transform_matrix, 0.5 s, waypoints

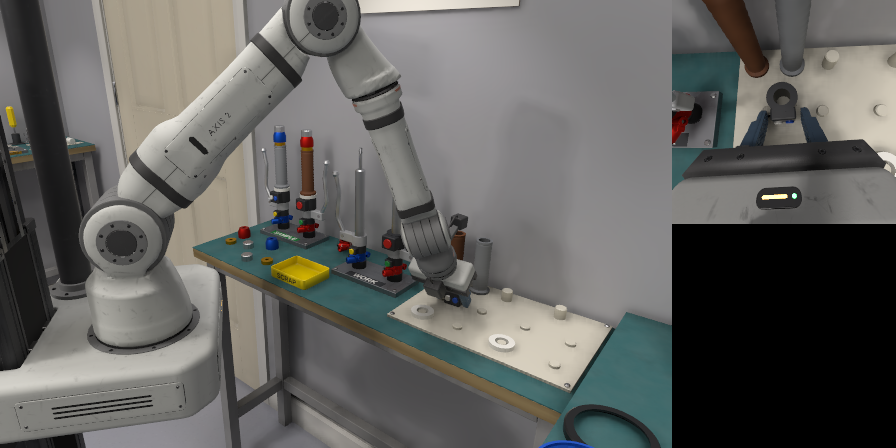R 619 87 21, 46 41 -79, 66 -75 -1, 47. Camera 223 -719 499, 18 92 -35, 98 -20 0
matrix: 0.597 0.659 0.457 0.619 0.518 -0.752 0.407 0.087 0.612 -0.006 -0.791 0.021; gripper: 0.047

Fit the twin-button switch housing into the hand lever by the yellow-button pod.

matrix: 0.597 0.659 0.458 0.619 0.518 -0.752 0.407 0.087 0.613 -0.005 -0.790 0.021; gripper: 0.024
